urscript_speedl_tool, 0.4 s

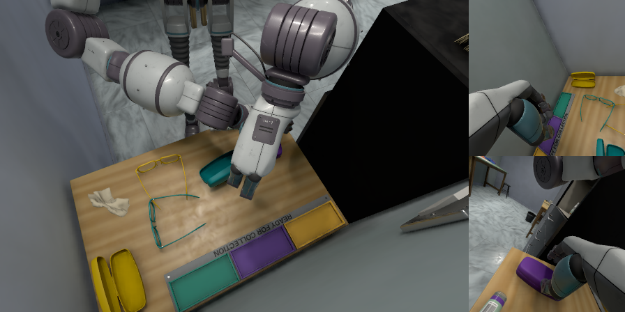R 133 683 413, 18 98 5, 95 -18 25, 62, tips 22 47 151, 30 128 154, 6 130 154. L 51 458 184, 0 100 0, 25 0 97, 15, tips 21 -40 153, 34 -76 155, 9 -76 155. Base. Camera 743, 6 90 43, 100 -6 0

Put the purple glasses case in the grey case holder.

speedl(in_tool([0.001, -0.001, 0.071, -0.02, -0.01, 0.01]), a=5) # right
rq_move(131) # right
set_thumb([0.003, 0.006, -0.002]) # right
set_index([0.000, 0.005, 0.000]) # right
set_middle([0.000, 0.000, 0.000]) # right
speedl(in_tool([0.000, 0.000, 0.000, 0.00, 0.00, 0.00]), a=5) # left
rq_move(223) # left
set_thumb([0.000, 0.000, 0.000]) # left
set_index([0.000, 0.000, 0.000]) # left
set_middle([0.000, 0.000, 0.000]) # left
set_base([0.000, 0.000, -0.002])
